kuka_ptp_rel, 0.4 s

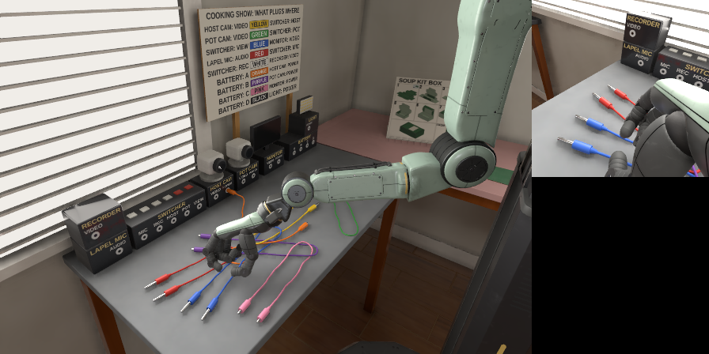R joints -27 -11 92 15 -38 19, 440 273 48, -7 46 -88, 99 15 0, 10, tips 22 35 128, 23 77 130, 8 52 89, -14 49 80. Torso joints 825. Base. Camera 56 727 635, 46 -75 -48, -85 -52 1

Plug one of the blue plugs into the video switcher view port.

PTP_REL {A1 -1.97, A2 0.89, A3 -1.70, A4 -1.93, A5 1.25, A6 2.81}
GRIP(10.4)
